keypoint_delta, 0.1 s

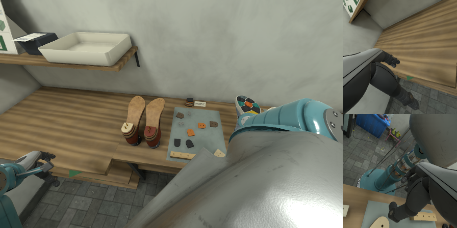R 256 542 164, 0 100 0, -52 0 -85, 38, tips 15 10 113, 15 83 114, 6 44 74. L -426 442 117, 0 100 0, 67 0 -74, 96, tips 15 12 123, 21 -106 124, 4 -106 125. Base. Head -42 49. Camera 628, 0 76 65, 100 0 0

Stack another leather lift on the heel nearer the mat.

R501507513518500492483500510t500500500i500501500m500500499 L500500500 E501500
